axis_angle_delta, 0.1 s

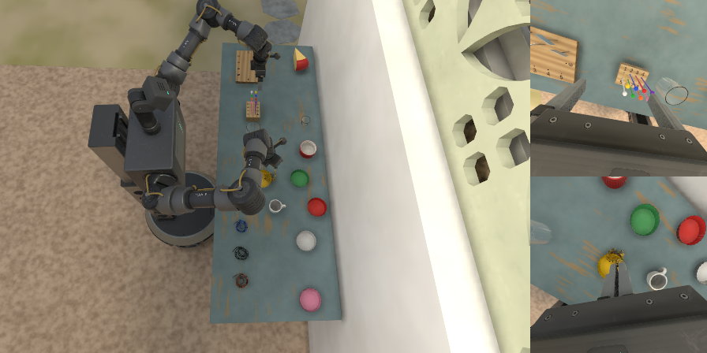R 534 -77 1014, 25 10 -96, 71 -69 11, 3. L 505 382 1046, 0 0 -100, 0 -100 0, 110. Base. Camera 364 -639 2248, 10 37 -92, 99 -9 7

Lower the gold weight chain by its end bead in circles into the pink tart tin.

right position: 0.0 -0.1 1.2; rotation: 0.22 -0.80 0.56 2.3; gripper: 0.4
left position: 0.0 0.0 0.0
base: 0.0 0.0 0.0
